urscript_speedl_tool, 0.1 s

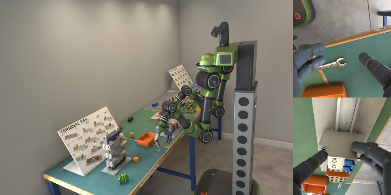R 164 705 1592, -16 94 -30, 95 6 -32, 44, tips 0 -32 144, 12 23 144, -12 36 146. L 36 697 1196, 0 100 0, -79 0 -62, 53, tips 0 35 146, 12 -34 147, -12 -35 146. Base. Camera 779, -3 31 95, 99 10 0

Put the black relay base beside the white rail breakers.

speedl(in_tool([-0.024, -0.002, -0.068, 0.00, 0.00, 0.00]), a=5) # right
rq_move(152) # right
set_thumb([0.000, 0.000, 0.000]) # right
set_index([0.000, 0.010, 0.005]) # right
set_middle([0.000, -0.019, 0.005]) # right
speedl(in_tool([0.000, 0.000, 0.000, 0.00, 0.00, 0.00]), a=5) # left
rq_move(149) # left
set_thumb([0.000, 0.000, 0.000]) # left
set_index([0.000, 0.000, 0.000]) # left
set_middle([0.000, 0.000, 0.000]) # left
set_base([0.000, 0.000, 0.00])
